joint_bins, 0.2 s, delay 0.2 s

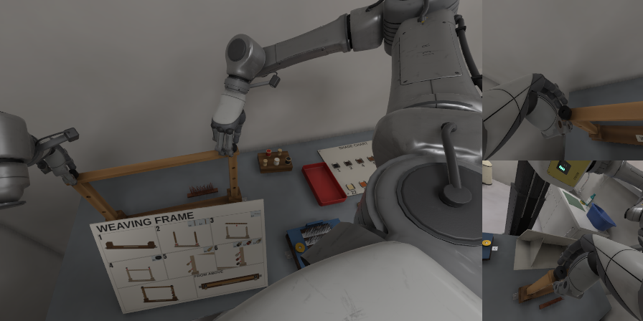R joints 86 79 -103 101 -40 66 77, 488 -265 308, 0 0 -100, -50 87 0, 36, tips 14 24 134, 25 76 136, 7 77 135, -11 43 71. L joints 97 56 -106 124 49 -67 110, 633 127 308, 0 0 -100, -99 -11 0, 36, tips 14 -24 134, 25 -76 135, 7 -77 135, -11 -44 71. Torso joints 797. Base. Head -34 49. Camera 121 -46 734, 54 -37 -75, -56 -83 0

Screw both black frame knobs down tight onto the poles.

128 128 128 128 128 128 128 89 128 128 128 128 128 128 128 128 128 128 128 128 128 128 128 128 128 128 128 89 128 128 128 128 128 128 128 128 128 128 128 128 128 128 128 128 128 128
